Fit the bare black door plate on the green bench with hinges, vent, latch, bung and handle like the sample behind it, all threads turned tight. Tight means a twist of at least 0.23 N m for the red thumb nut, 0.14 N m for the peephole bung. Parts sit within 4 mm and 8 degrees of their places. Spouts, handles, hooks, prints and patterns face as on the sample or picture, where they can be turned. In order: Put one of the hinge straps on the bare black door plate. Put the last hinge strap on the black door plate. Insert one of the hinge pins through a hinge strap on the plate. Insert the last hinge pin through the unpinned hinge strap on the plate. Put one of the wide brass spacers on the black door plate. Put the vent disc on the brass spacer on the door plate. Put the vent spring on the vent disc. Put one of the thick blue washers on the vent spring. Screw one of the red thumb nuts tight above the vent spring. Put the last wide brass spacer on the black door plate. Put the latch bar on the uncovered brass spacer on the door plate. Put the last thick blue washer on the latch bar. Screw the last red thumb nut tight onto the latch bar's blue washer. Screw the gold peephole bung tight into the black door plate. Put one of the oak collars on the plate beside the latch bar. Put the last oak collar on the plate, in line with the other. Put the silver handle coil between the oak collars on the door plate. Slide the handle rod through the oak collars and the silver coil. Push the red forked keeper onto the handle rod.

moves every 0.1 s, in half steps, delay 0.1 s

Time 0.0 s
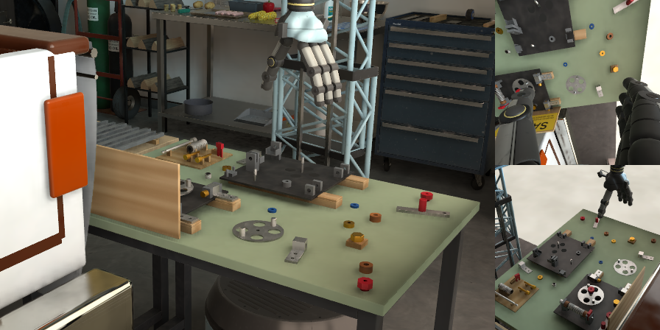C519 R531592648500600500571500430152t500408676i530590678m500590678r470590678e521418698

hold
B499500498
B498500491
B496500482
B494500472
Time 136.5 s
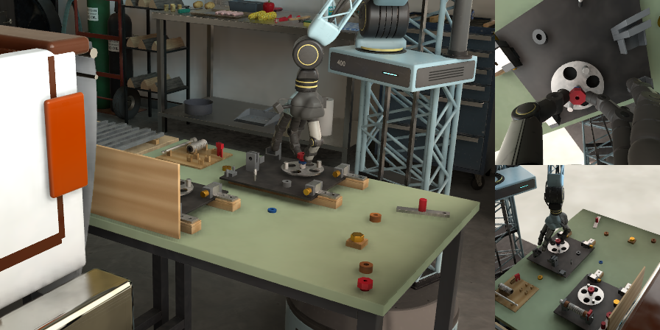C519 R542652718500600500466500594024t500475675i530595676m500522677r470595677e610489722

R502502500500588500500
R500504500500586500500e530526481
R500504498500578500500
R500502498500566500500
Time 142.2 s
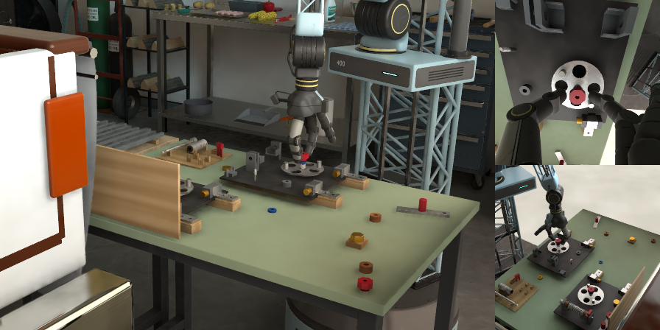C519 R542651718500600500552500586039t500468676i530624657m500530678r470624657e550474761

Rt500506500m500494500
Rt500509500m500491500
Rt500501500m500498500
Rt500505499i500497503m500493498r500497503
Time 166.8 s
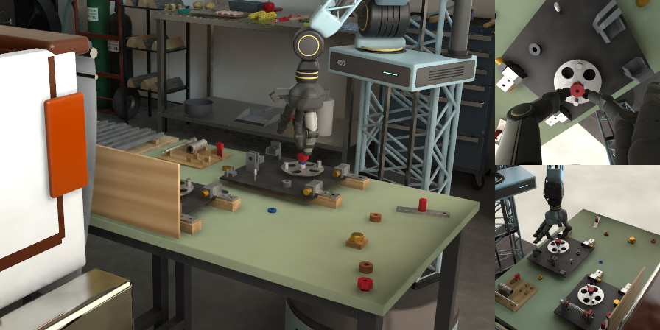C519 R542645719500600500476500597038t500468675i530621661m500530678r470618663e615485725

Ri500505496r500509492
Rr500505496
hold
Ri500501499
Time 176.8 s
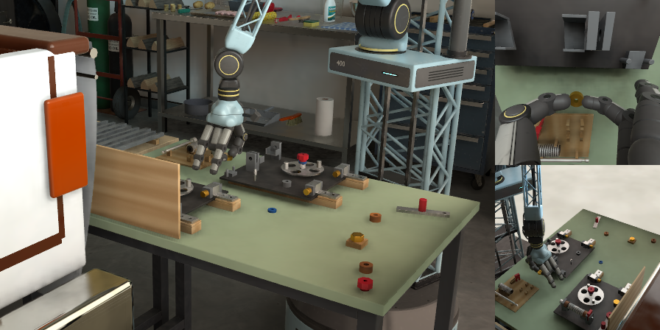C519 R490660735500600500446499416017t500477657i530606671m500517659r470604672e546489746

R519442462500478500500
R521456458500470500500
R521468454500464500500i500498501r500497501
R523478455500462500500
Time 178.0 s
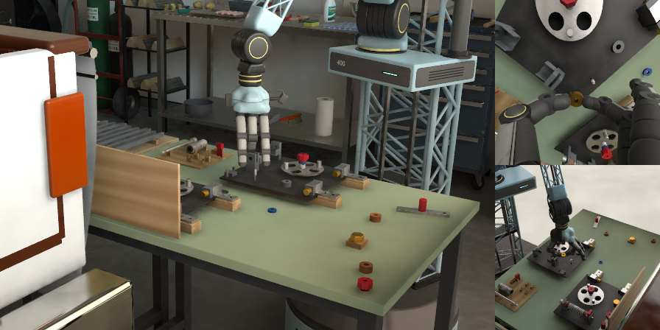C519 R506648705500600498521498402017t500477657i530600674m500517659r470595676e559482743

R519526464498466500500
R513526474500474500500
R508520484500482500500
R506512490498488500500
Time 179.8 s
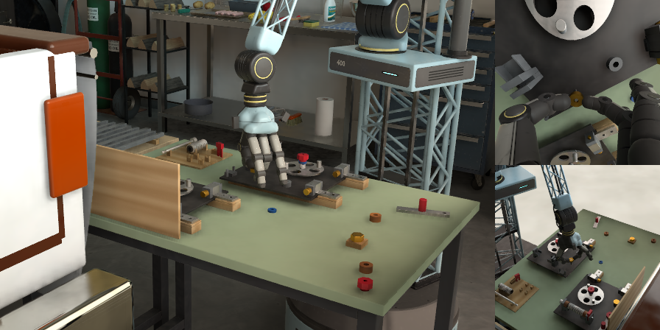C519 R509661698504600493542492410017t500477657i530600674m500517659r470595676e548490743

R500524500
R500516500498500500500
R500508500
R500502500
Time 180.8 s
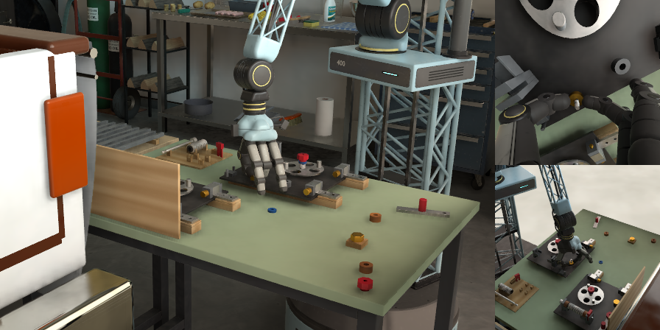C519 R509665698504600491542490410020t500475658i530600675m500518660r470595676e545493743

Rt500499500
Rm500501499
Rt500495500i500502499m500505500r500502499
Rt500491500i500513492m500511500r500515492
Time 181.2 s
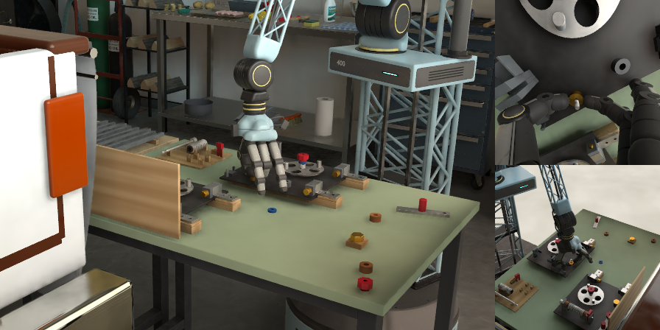C519 R509665698504600491542490410023t500474658i530600674m500520660r470595676e545493743

Rt500493500i500518488m500509500r500520488
Rt500498500i500518487m500505500r500520488
Ri500513490r500516489
Ri500508493r500510492
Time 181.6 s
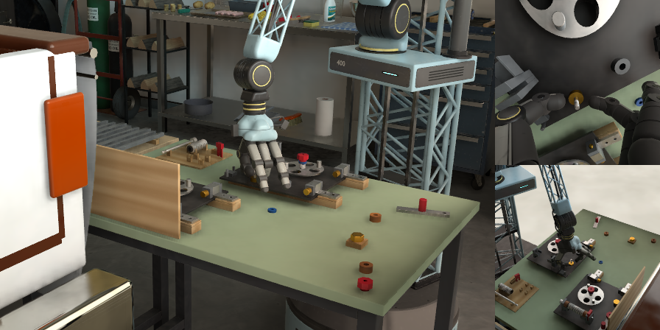C519 R509665698504600491542490410037t500468657i530619661m500529660r470619662e545493743

Ri500505496r500505495
Rr500503497
R500494500r500503497e508496496
R500482500r500503497
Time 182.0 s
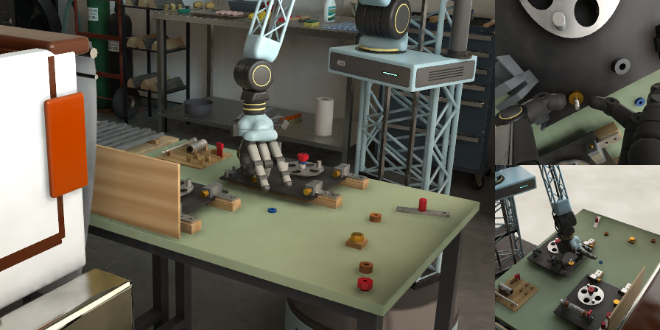C519 R509664698504600491542490410036t500469658i530625657m500529660r470620661e545492742

R510470496r500503497
R522460493r500503497
R542460485502500500500t500504500m500497500r500506495
R567466478t500502500m500497499r500506495
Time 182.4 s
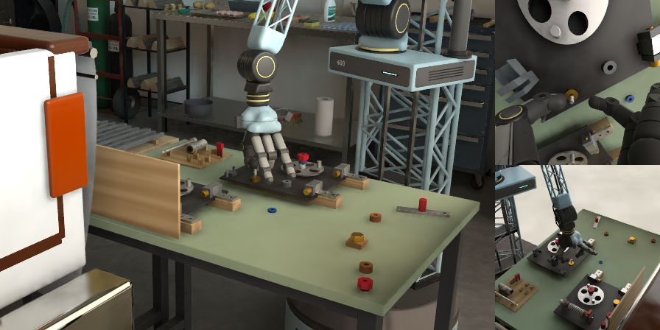C519 R514657696504600491542490410035t500470658i530625657m500528660r470619662e552486743

R585476472504500502500t500505498i500497502m500492497r500503497
R595482466t500502500i500500499m500498500r500503497
R599488464t500501500i500500499m500497500r500501499e579486472
R597492466502500500500t500505499i500496504m500492498r500495504e579490472
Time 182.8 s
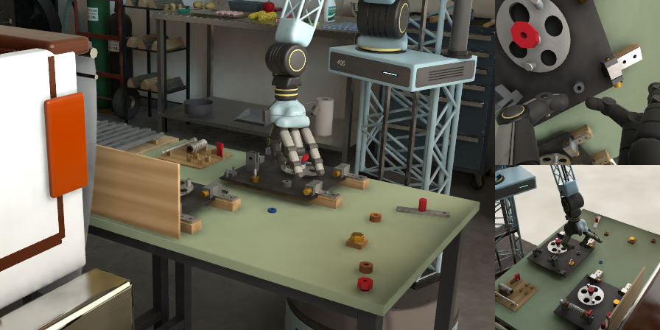C519 R534652690503600493542492410027t500473657i530623658m500523659r470623658e568482739

R599494464504500500500t500499501i500502499m500501501r500501499e577494474
R599496464t500500501e575496476
R599498464502500500500e577498478
R599498466502500502500e577500478
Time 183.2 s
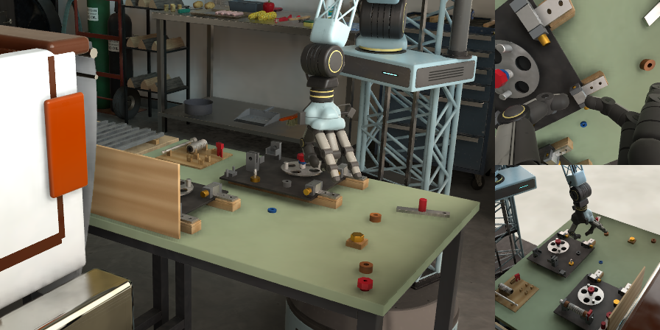C519 R556652682503600495542494410027t500473658i530624657m500523660r470624658e585481733

R599500466504500502500r500501499e576502480
R601502464e574506480
R599506464e574510482
R599506466502500500500e574512484
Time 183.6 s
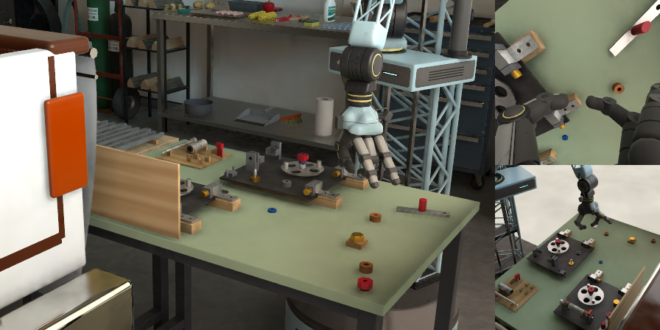C519 R578652674501600497542496409028t500473658i530625657m500524660r470624657e602482729

R599508466e574516484
R597510464502498502500e574518484
R595516466e570524484
R593522466502500500500
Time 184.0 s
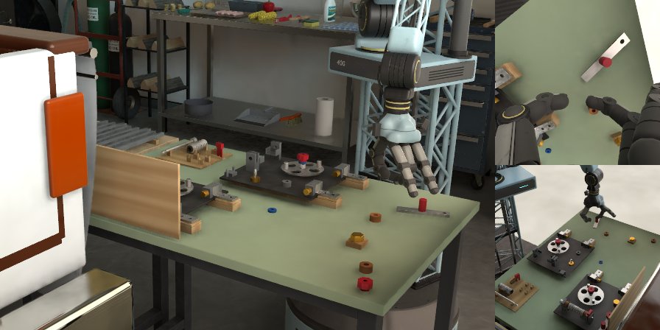C519 R599655667500600499543499410028t500473658i530625657m500524660r470624657e619486725

R581522472
R561522479502500500500
R538516487
R516508494
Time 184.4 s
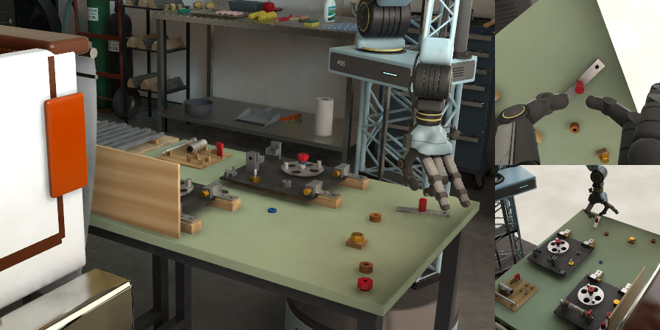C519 R614660662500600501543501410028t500473658i530625657m500524660r470624657e628491722

R502500498
hold
hold
hold
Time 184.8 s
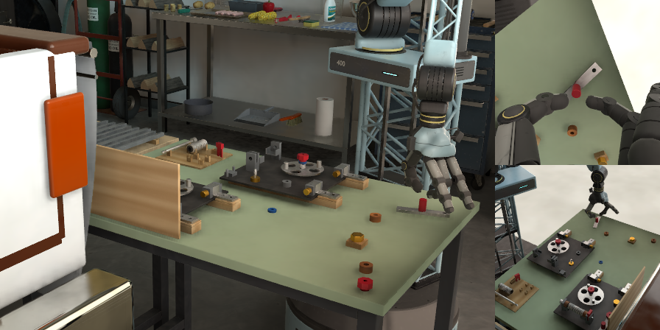C519 R614660662500600500543500410028t500473658i530625657m500524660r470624657e628492722

R498506502
R498516502
R498524502
R498528500
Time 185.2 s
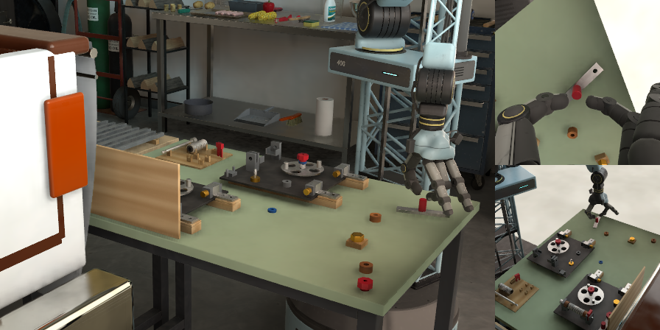C519 R614663662500600500543500410028t500473658i530625657m500524660r470625657e628493721

R500526502
R500522500
R500516500
R500510502
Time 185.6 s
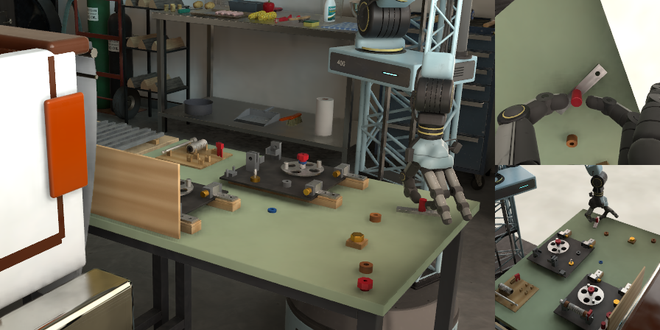C519 R614668662500600500543500410028t500473658i530625657m500524660r470624657e627497718

hold
hold
R498500500t500502500m500498500
Rt500506499m500495500
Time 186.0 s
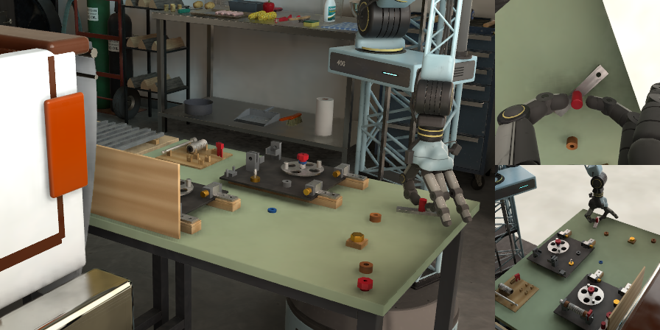C519 R614668662500600500543500410027t500473658i530625657m500524660r470625657e627497718

Rt500505500
Rt500504500m500495500
Rt500503500m500495500
Rt500503500m500495500
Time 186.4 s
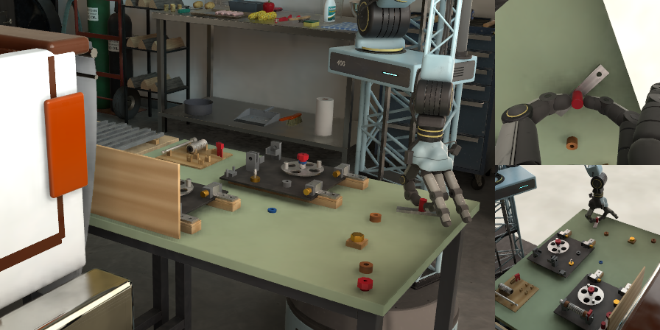C519 R614668662500600500543500410016t500479658i530625657m500518660r470624657e627497718

Rt500499500m500499500
Rt500502498i500499501m500495497r500498502
Rt500505496i500495504m500490494r500493506
Rt500508495i500491508m500487492r500493506
Rm500488494r500492506
Rt500508496i500492506m500487494r500492506
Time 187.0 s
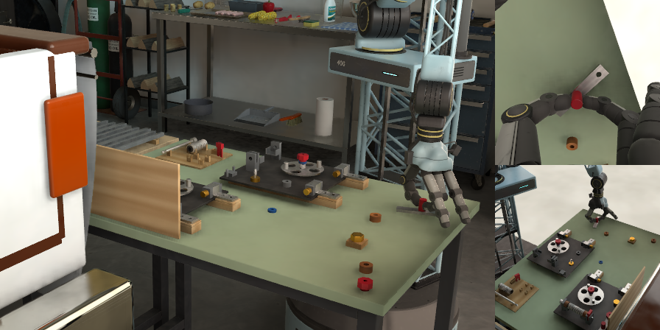C519 R614669662500600500543500410013t500479657i530619662m500516659r470619662e627497718

Ri500492506r500492506
Ri500492506r500492505
Ri500492505r500492505
Ri500496503r500492505
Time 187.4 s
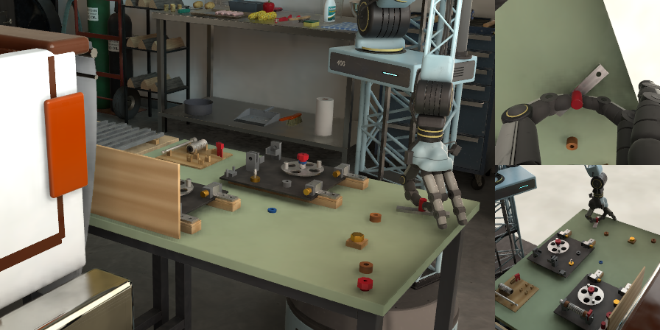C519 R614668662500600500543500410013t500480657i530610669m500515659r470609669e627497718

Rr500492505
R500496500i500498501r500492505
R500492500i500500499r500494503
R498482502
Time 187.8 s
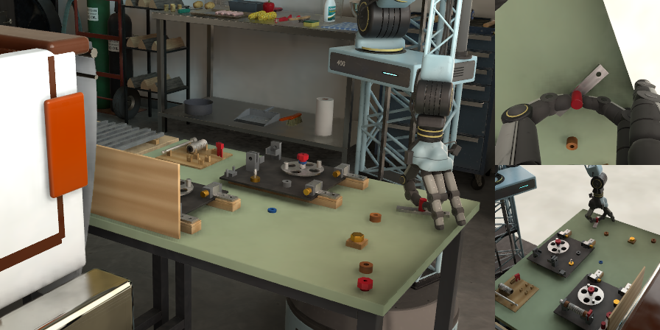C519 R614668662500600500543500410013t500480657i530604673m500515659r470600674e627497718

R494470504
R482458508500502500500r500498501
R464450513500504500500
R443450523500506500500e475462527
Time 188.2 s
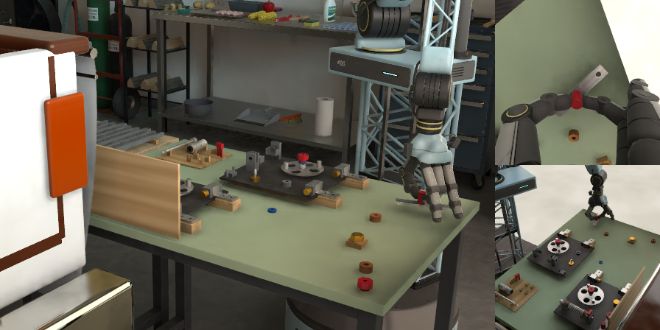C519 R611661663500600500542500409013t500480657i530602674m500515659r470597676e624491722

R425458530500506500500e463464525
R413468534500506500500e451470521
R405476536502508500500
R405478536502508500500
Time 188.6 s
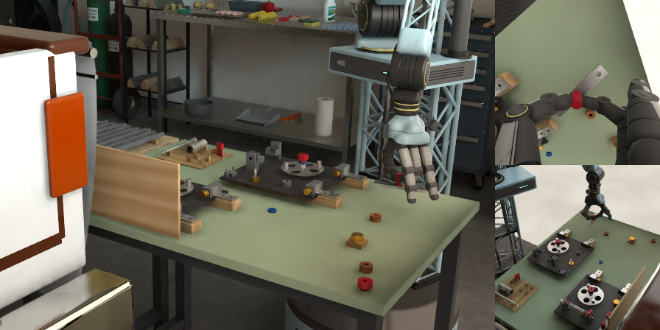C519 R591652671500600500537500407013t500480657i530602674m500515659r470596676e614484727

R407482538500508500500
R405486538500508500500
R403490538502506500500
R405492536502506500500
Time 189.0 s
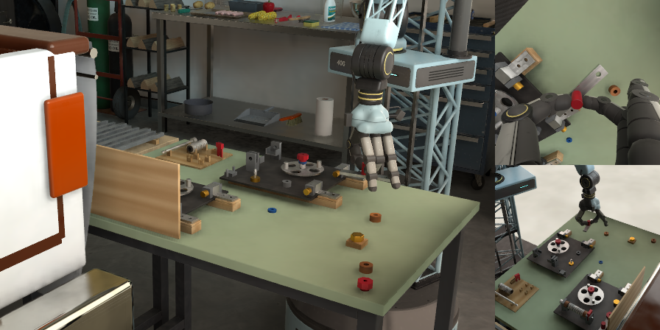C519 R573649678500600500532500405013t500480657i530602674m500515659r470596676e601480731

R405492536500508502500e450496511
R403492538500508502500e450496511
R405494538500508500500e446500513
R403496536500508500500e444502513
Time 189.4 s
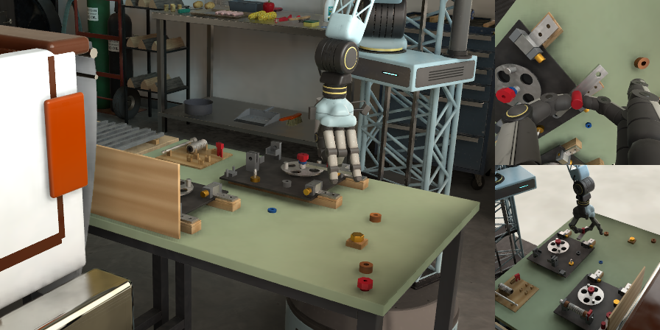C519 R552648686500600500527500404013t500480657i530602674m500515659r470596676e588479733

R403496536500508500500e444504513
R405496538500506502500
R405500538500506502500
R405500538500508500500
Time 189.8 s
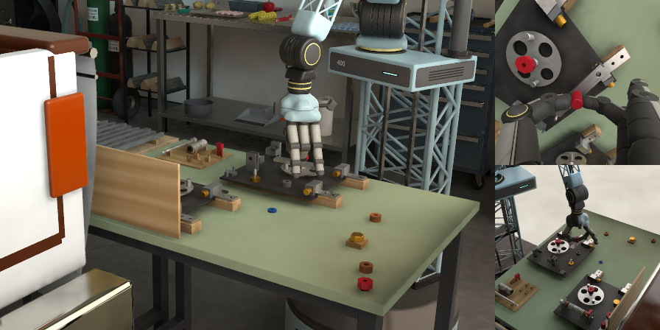C519 R530648693500600500522500402013t500480657i530602674m500515659r470596676e575481736

R403502538500508500500
R405504536500506500500
R409508536500506500500e448520507
R421508530500506502500
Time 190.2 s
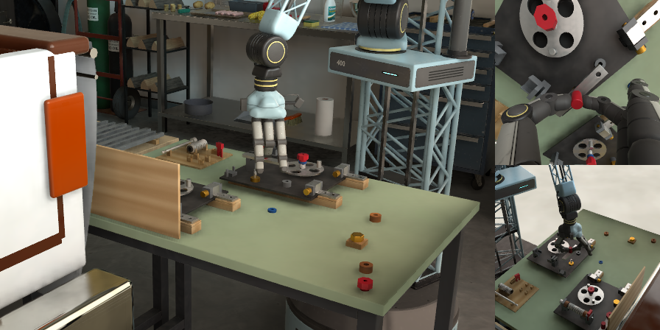C519 R509649701501600500516500401013t500480657i530602674m500515659r470596676e562484739

R441508523500506502500
R464506515
R480502508
R494500502
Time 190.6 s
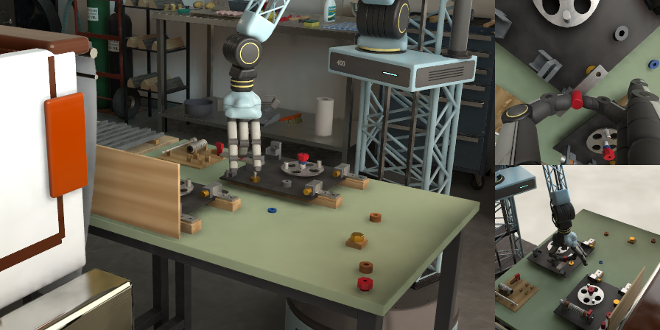C519 R498651706500600500513500401013t500480657i530602674m500515659r470596676e557487740

hold
hold
hold
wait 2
R498502500498500500500
